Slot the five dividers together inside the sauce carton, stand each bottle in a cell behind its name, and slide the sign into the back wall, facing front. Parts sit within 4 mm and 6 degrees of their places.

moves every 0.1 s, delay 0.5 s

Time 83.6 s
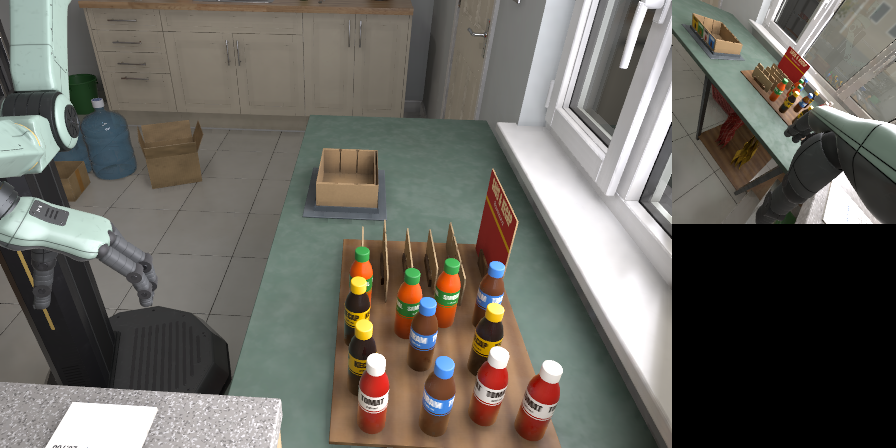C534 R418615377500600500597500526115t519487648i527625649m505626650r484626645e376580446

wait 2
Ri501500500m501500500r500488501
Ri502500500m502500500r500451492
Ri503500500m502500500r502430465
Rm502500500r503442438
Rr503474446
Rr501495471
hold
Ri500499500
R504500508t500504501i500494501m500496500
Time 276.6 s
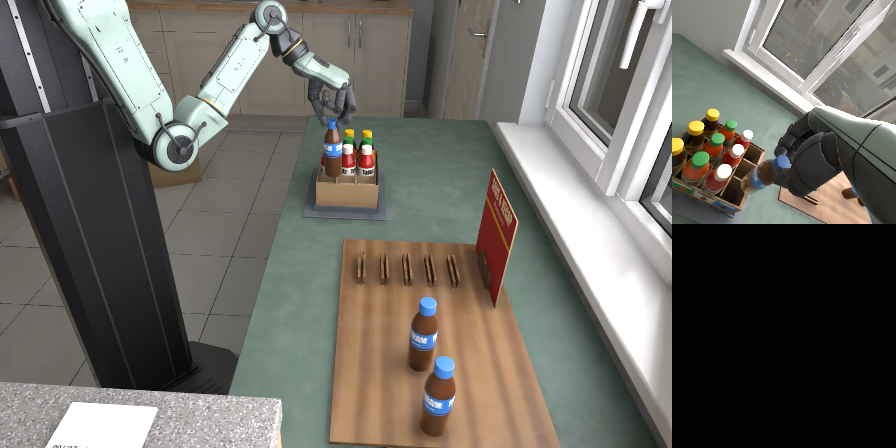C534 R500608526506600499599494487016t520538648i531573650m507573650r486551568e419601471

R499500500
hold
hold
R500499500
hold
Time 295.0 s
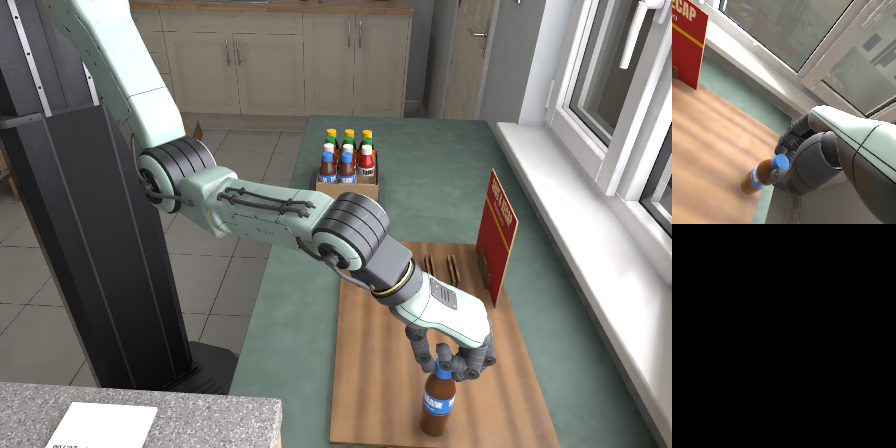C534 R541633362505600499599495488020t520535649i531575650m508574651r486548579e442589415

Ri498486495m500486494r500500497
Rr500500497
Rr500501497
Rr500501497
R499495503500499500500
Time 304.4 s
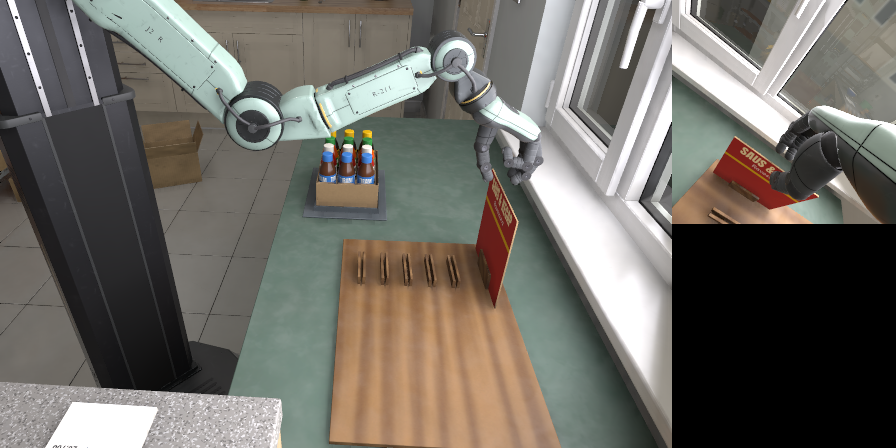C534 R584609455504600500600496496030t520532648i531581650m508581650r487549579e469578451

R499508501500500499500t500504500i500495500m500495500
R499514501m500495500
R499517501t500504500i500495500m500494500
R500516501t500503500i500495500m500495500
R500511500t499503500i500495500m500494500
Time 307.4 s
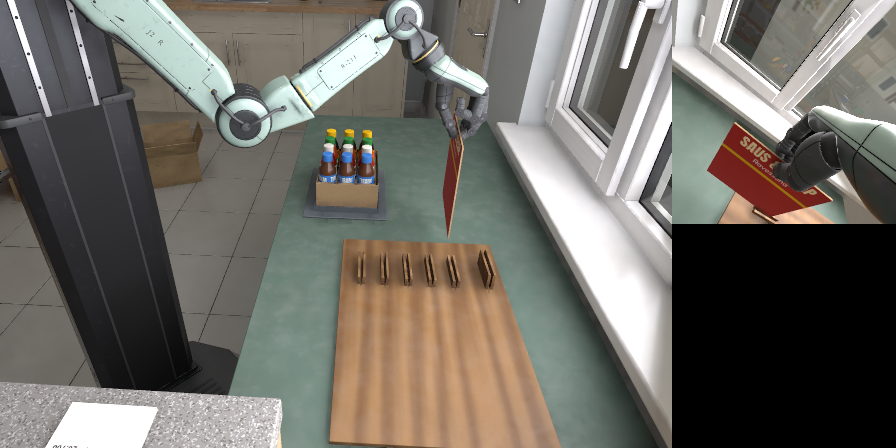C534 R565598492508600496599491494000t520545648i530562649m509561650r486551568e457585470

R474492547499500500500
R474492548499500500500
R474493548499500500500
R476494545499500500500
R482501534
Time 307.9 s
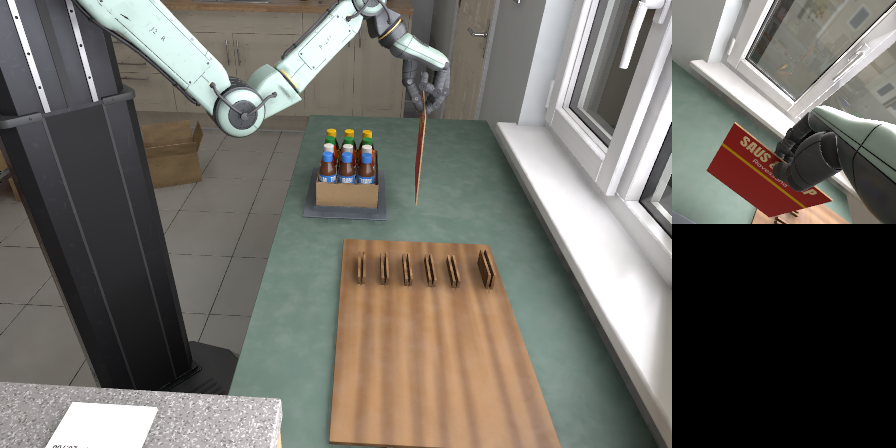C534 R552595516509599494599490495000t520545648i530562649m509560650r486551568e453585480

R489509521499499500500
R495508509
hold
hold
hold
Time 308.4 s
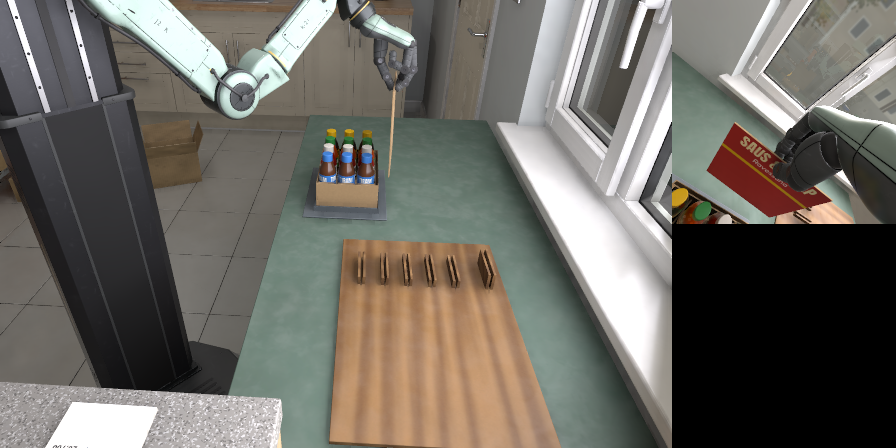C534 R538591542510599491599489494000t520545648i530562649m509560650r486551568e448581495

hold
hold
hold
R495501500500498501500
R491502501500495502500
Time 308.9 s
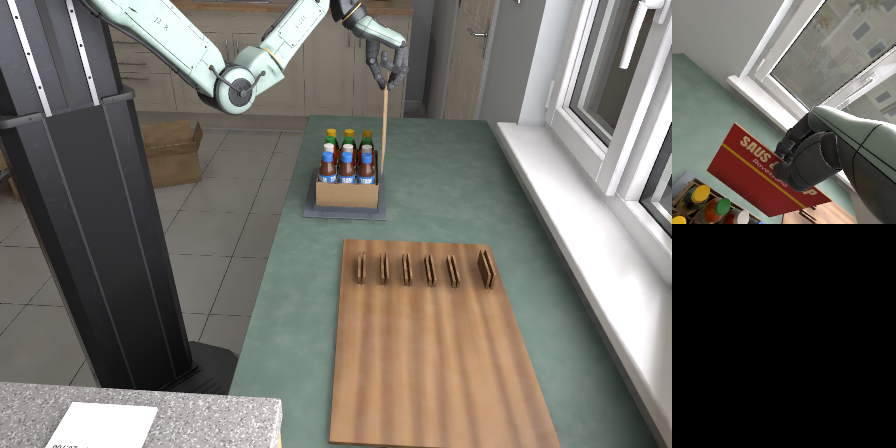C534 R536593548510599491599489495000t520545648i530562649m509560650r486551568e446581497

R492505501500495502500t501518493i499493497r500501499
R495507500500497501500
R498505500
hold
hold
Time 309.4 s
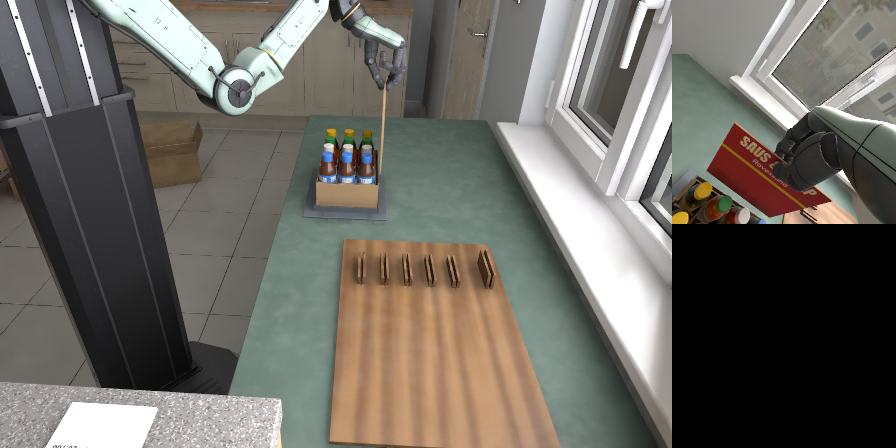C534 R534594548509599491600491499000t520545648i530562649m509560650r486551568e445582496

hold
hold
hold
hold
R500500499499500500500
R499500499498501500500
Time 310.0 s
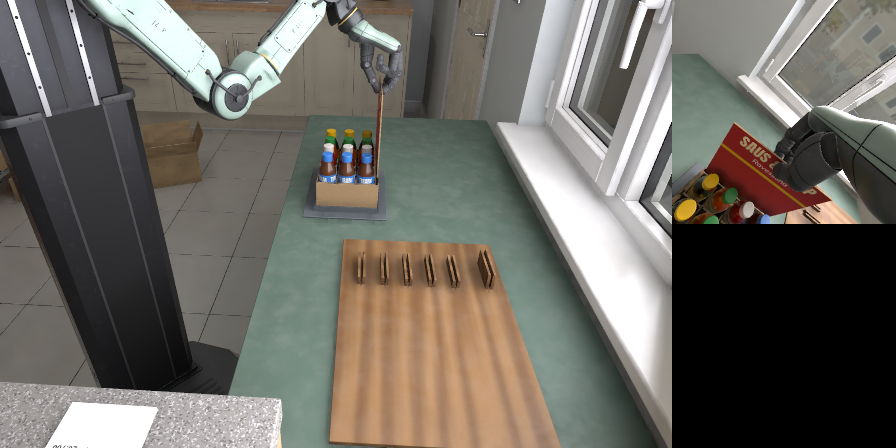C534 R532596549508599491600492501000t520545648i531562649m509560650r486552567e444583495

R499503500
R500506501
R500507500
R500507500
hold
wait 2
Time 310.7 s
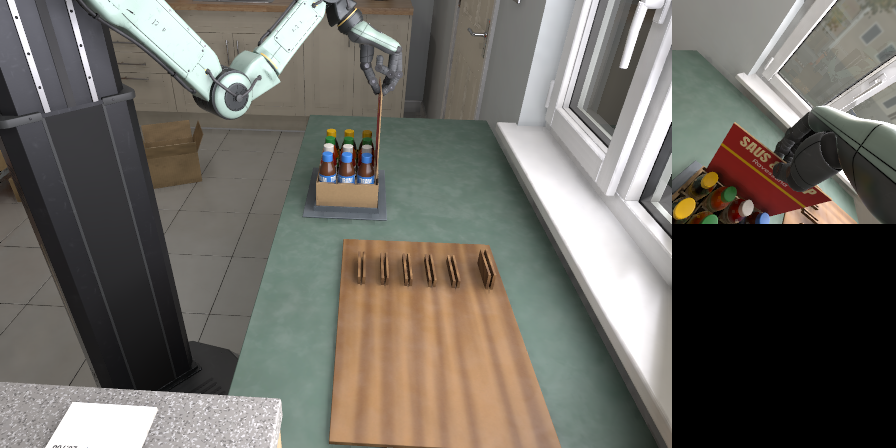C534 R532597548508599489600492500000t520545648i531562649m509560650r486552567e444583496

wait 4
R500501504i498494498
R500503507
R500505507
R500507504
R500512498502500500500
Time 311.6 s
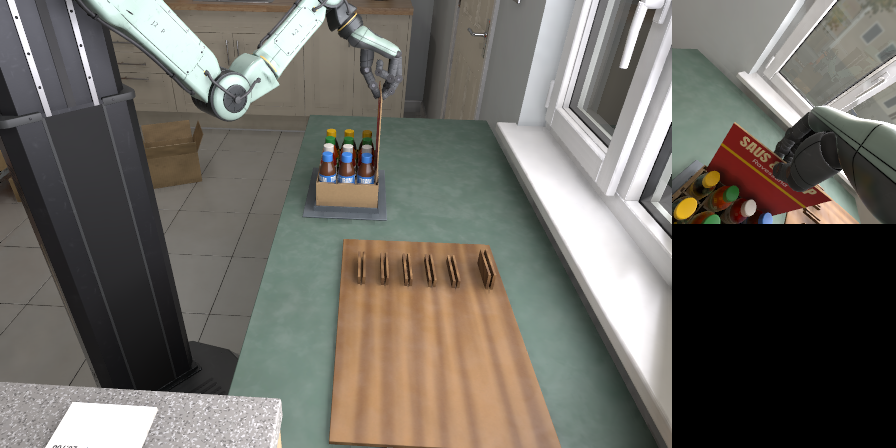C534 R532599548508599489600492501000t520545648i531562649m509560650r486552567e444583495

R500515492504500500500
R499518488505500500500
R499520487505500499500
R499523490504500499500
R499524494503500500500
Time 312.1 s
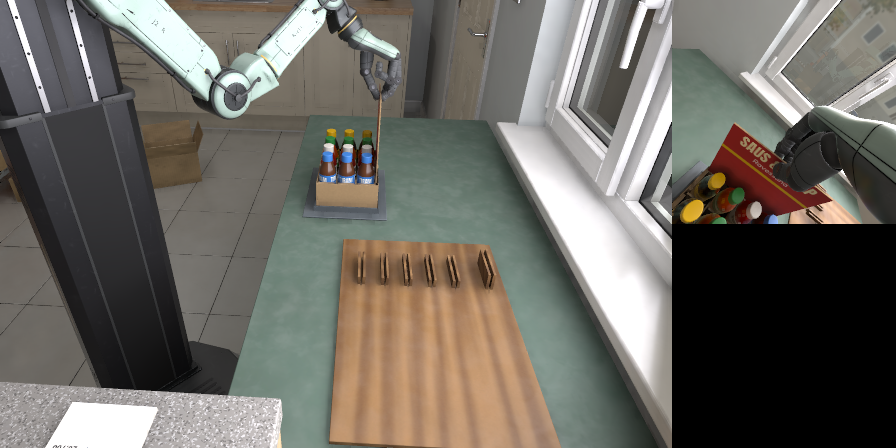C534 R532602551508599489600492501000t520545648i531562650m509561650r486552567e443583496

R500520497
R500513499
R500507500
hold
hold
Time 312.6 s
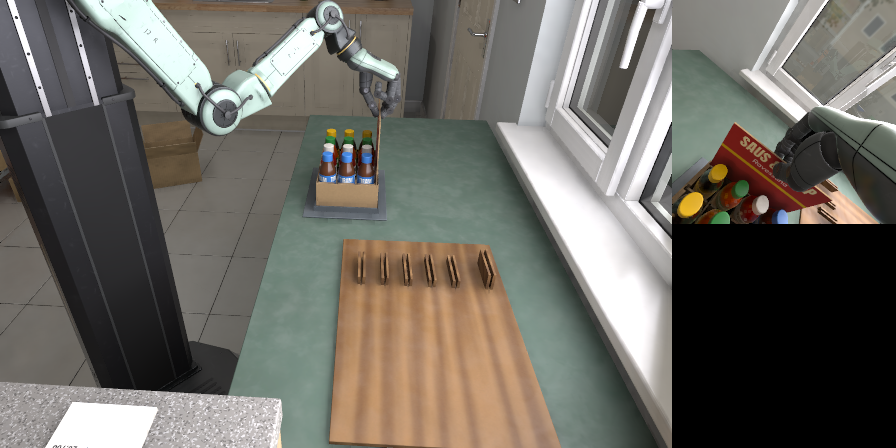C534 R532612546509600497600491500000t520545648i531562650m509561650r486552567e439589488

R500500500t500514495i499495498m498492496
Rt500505499i500498500m499497499
Rt500499500i500501500m500501500
R499499500
Ri500501500
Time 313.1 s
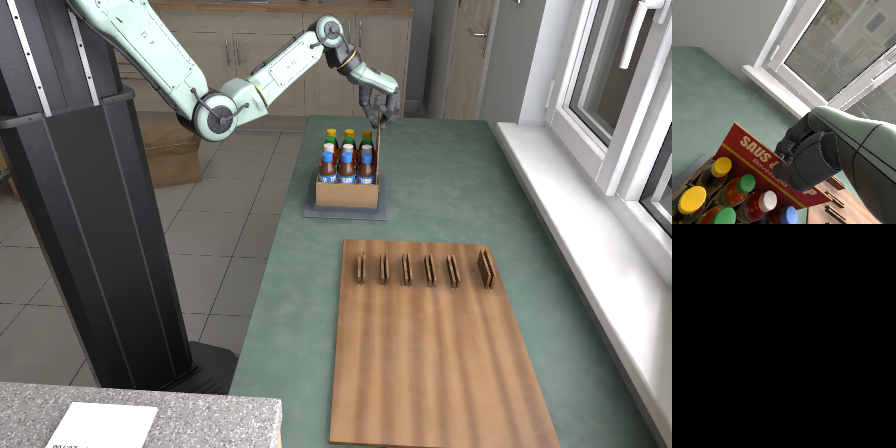C534 R532618546509600499600491500000t520545648i531562650m509561650r486552567e437591486

R500500500t500500499i500501500m500501500
Rt500498500i500503500m500503500
Rt500493500i500509500m500509499r500499504
Rt500489500i500512500m500515499r500498506
R500499500t500488500i500513500m499515500r500499506
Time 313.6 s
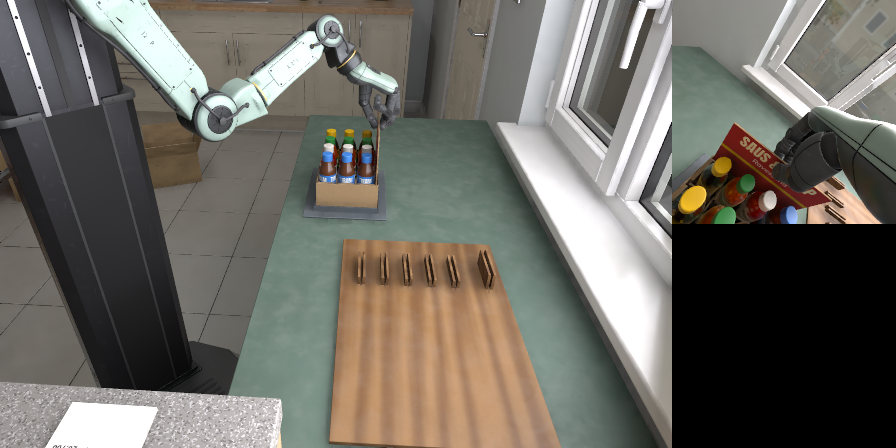C534 R532618546509600498600491500001t520543648i531563650m509562650r486552567e437591486

R500497500t500488501i500512500m499513501r500499507
R500494500t500489501i500511500m499511501r500499506
R500488500i500508500m500508500r500499505
R500480499t500497500
R499469495
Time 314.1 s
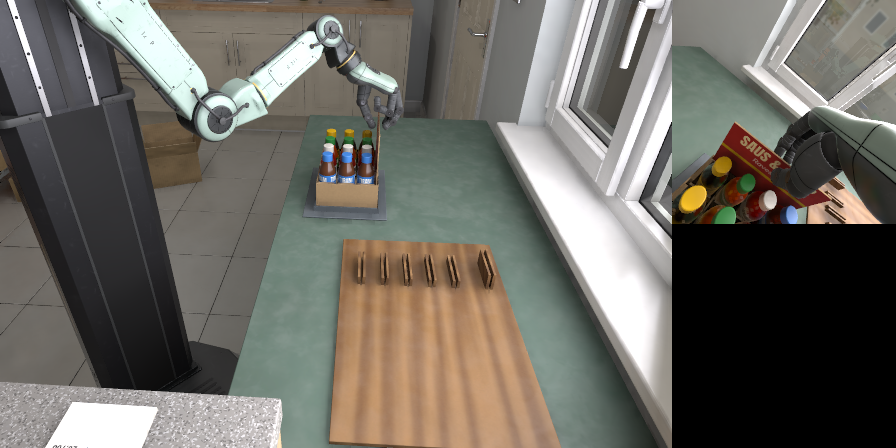C534 R532618546509600498600491500021t520534648i531574650m509574649r487550572e437591486

R498462489t500502500
R495468477
R492479464
R490488456
R490494453
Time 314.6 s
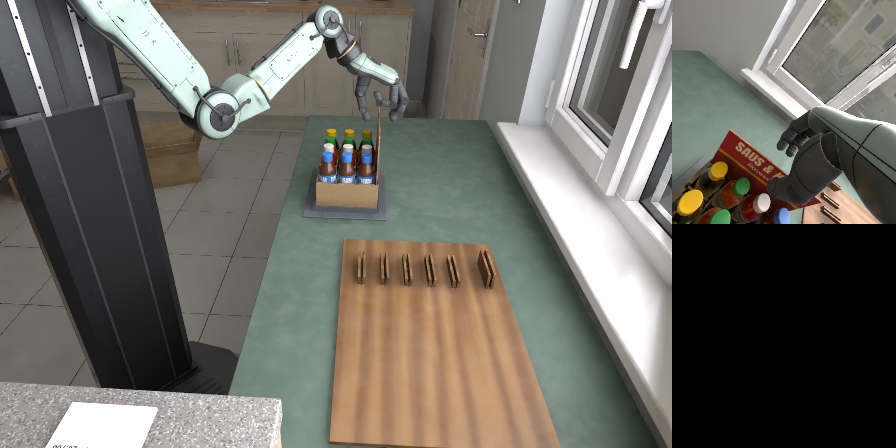C534 R532609545509600499600491500047t520522649i531588650m509588650r487549579e439589487

R490497453
R490497453
R490497454
R491497456
R492498464
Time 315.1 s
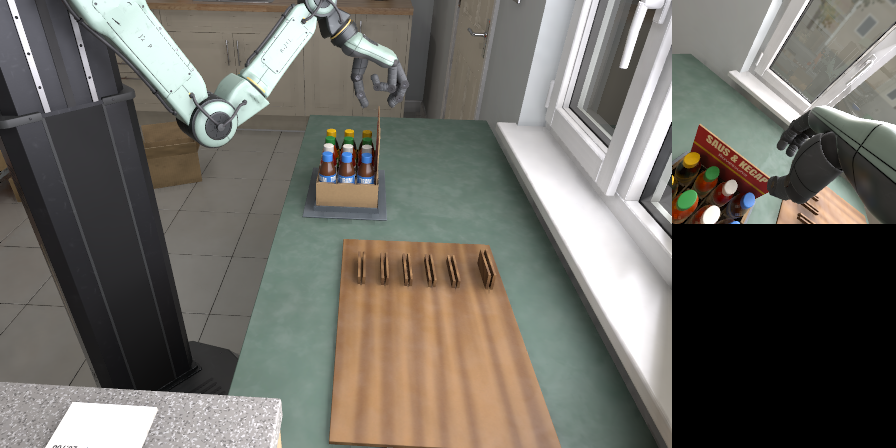C534 R528598528509600499600491500045t520524649i531588650m509588650r487549579e438592482

R494499475
R497500488
R500500497
R501500500
hold
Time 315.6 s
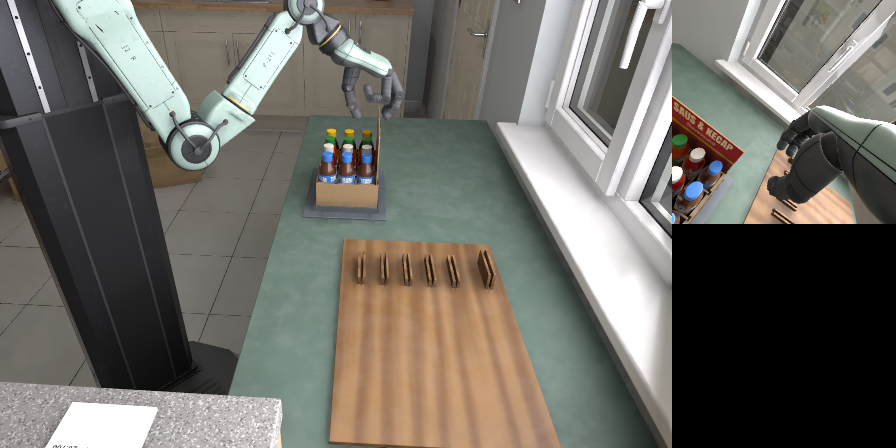C534 R522596503509600499600491500045t520524649i531588650m509588650r487549579e431598469

hold
hold
hold
hold
hold
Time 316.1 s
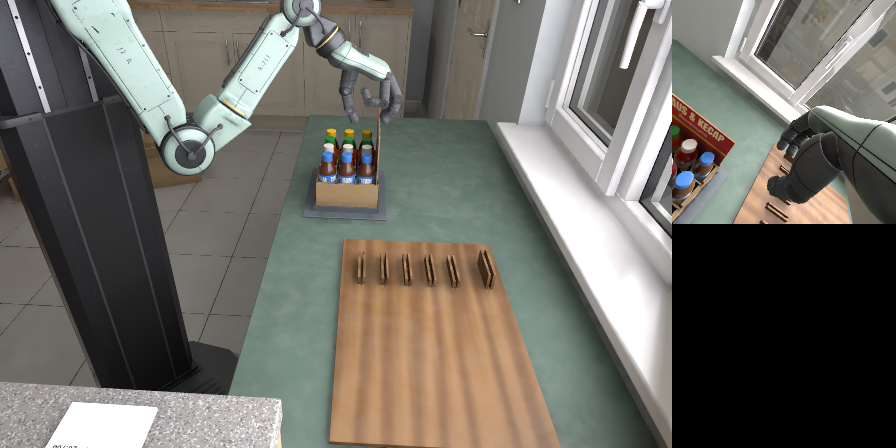C534 R521596499509600499600491500045t520524649i531588650m509588650r487549579e430599466

hold
hold
hold
hold
hold
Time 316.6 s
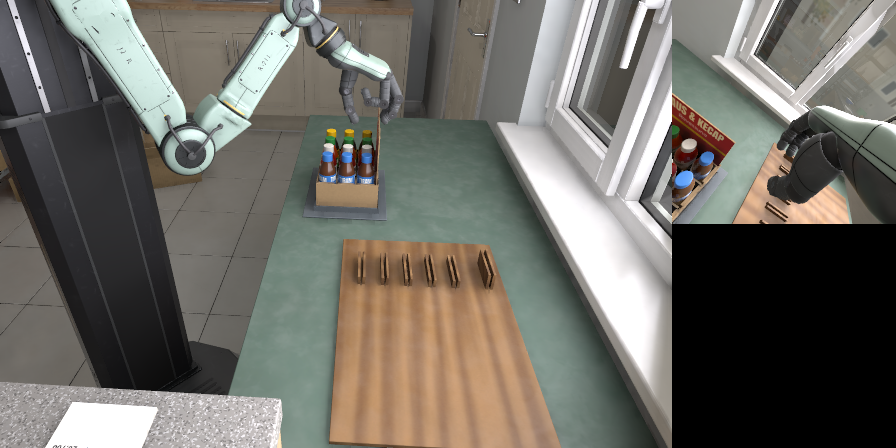C534 R521596499509600498600491500045t520524649i531588650m509588650r487549579e430599466

hold
hold
hold
hold
hold
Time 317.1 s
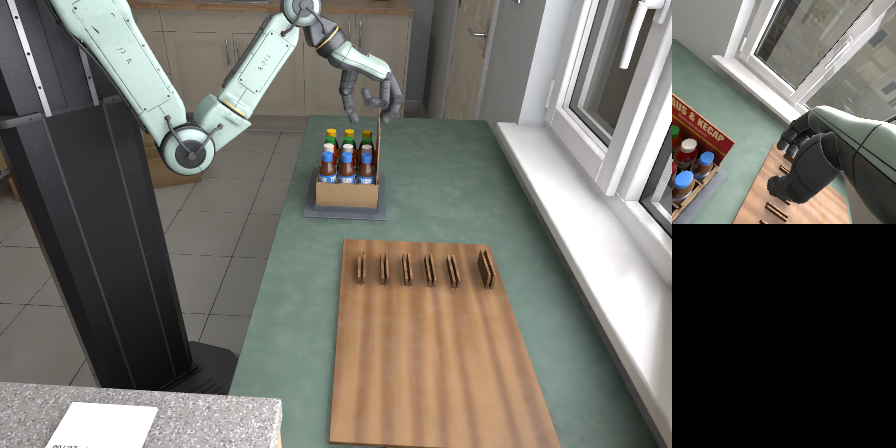C534 R521596499509600498600491500045t520524649i531588650m509588650r487549579e430599466

done
